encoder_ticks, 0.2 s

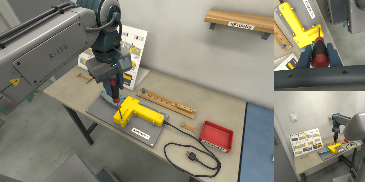R joints 6 -9 17 95 2 95 -71, 374 77 232, -1 -1 -100, -99 16 1, 32. Torso joints 253. Camera 192 -193 567, 49 46 -74, 67 -74 -3
2119,1941,2237,3126,2076,3125,1244,32,253

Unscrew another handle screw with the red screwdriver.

2154,1942,2263,3125,2083,3124,1593,23,253
